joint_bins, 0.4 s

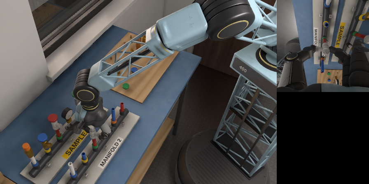R joints -2 54 -29 87 31 47 25, 781 -229 195, 0 -2 -100, 44 -90 2, 38, tips 0 -33 175, 30 105 172, 0 29 177, -30 95 176. Torso joints 710. Base. Camera 1025 362 1154, -40 -52 -75, -81 59 2

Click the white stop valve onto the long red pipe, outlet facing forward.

129 131 129 128 129 126 128 39 128 128 127 128 127 129 128 128 128 128 127 129 128 128 128 128
